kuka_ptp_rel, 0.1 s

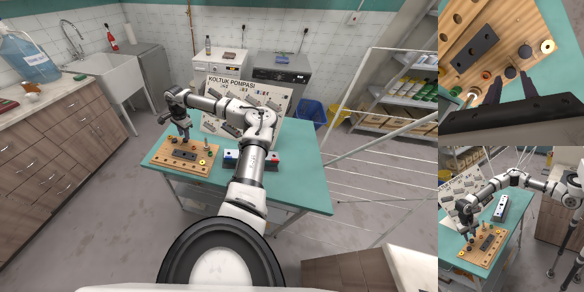R joints 24 94 -94 86 -86 86 -78, 782 192 938, 0 1 -100, 65 76 1, 39. Torso joints 677. Camera 248 2 1466, 66 1 -75, 2 -100 0

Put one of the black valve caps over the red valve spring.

PTP_REL {A1 -0.03, A2 -0.24, A3 -0.21, A4 0.02, A5 -0.22, A6 -0.22, A7 0.05}
